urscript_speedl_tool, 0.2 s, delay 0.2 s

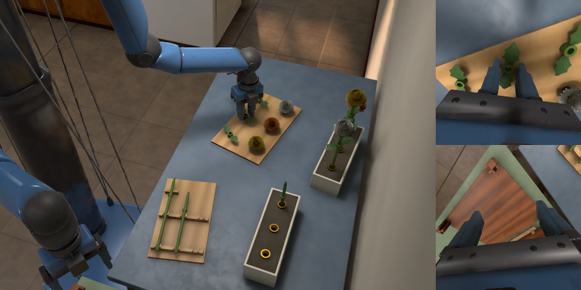R -278 838 388, 5 100 -5, 80 -1 61, 94. L 90 1017 1046, 0 100 0, 90 0 44, 29. Base. Camera 1048, 0 75 66, 100 0 0

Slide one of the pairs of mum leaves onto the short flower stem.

speedl(in_tool([0.000, 0.000, 0.000, 0.00, 0.00, 0.00]), a=5) # right
rq_move(0) # right
speedl(in_tool([0.000, 0.002, -0.002, 0.00, 0.00, 0.00]), a=5) # left
rq_move(185) # left
set_base([0.000, 0.000, 0.00])
